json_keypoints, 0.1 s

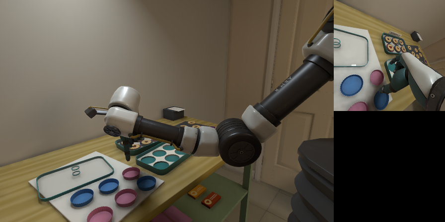R 527 -398 113, 0 0 -100, 11 -99 -1, 56, tips 15 -2 125, 15 95 126, 6 43 75, -10 40 66, -21 39 59. Base. Camera 384 191 411, 1 -97 -26, -100 0 -3
{"arm": {"points": [528.0, -399.1, 232.8, 523.3, -360.7, 113.0, 531.6, -436.2, 112.6], "thumb": [15.4, -2.0, 124.8], "index": [15.1, 94.6, 125.5], "middle": [6.0, 43.2, 74.6], "ring": [-10.1, 40.3, 65.9], "little": [-21.4, 38.9, 59.5]}, "base": [0.0, 0.0, 0.000]}

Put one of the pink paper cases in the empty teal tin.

{"arm": {"points": [527.6, -398.7, 193.6, 523.6, -363.1, 73.5, 531.5, -435.1, 73.7], "thumb": [15.3, 0.4, 124.9], "index": [15.1, 92.0, 125.5], "middle": [6.0, 43.7, 74.6], "ring": [-10.2, 40.4, 65.8], "little": [-20.9, 38.6, 60.0]}, "base": [0.0, -0.2, 0.000]}
